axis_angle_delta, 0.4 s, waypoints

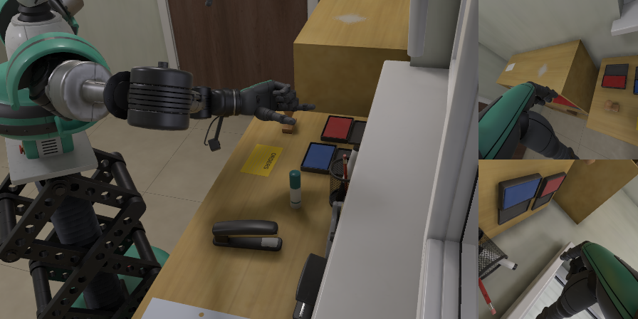R 505 -332 199, 59 -81 -1, 78 57 -24, 69, tips 16 -11 123, 15 103 125, 6 43 74, -10 41 66, -22 39 59. L 499 -14 375, 0 0 -100, -100 0 0, 96, tips 15 12 123, 21 -106 124, 4 -106 125, -13 -107 122, -28 -104 102. Camera 37 -1143 775, 29 75 -59, 90 -42 -9

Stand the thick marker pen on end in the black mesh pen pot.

right position: -0.3 0.5 0.7; rotation: -0.56 -0.44 -0.70 0.3; gripper: 7.0; thumb: -0.1 -0.1 0.0; index: 0.0 0.3 -0.1; middle: 0.0 0.0 0.0; ring: 0.0 0.0 -0.1; little: 0.0 0.0 0.0
left position: 0.0 0.0 0.0
